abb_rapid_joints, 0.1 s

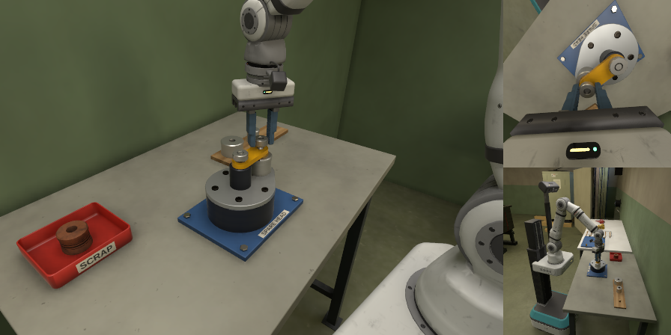R joints 0 12 119 0 48 -157, 485 0 158, 1 0 -100, 39 92 0, 29. Torso joints 462. Base. Camera 73 395 432, 64 -57 -52, -66 -75 2
MoveAbsJ [-0.2,11.9,119.2,-0.3,48.3,-156.7], vmax, fine, tool0;
g_MoveTo 29.3;
Set_torso [462.5];
Set_base [0.0,0.0,0.0];

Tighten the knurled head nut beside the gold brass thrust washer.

MoveAbsJ [-0.2,11.9,119.2,-0.3,48.3,-150.3], vmax, fine, tool0;
g_MoveTo 24.5;
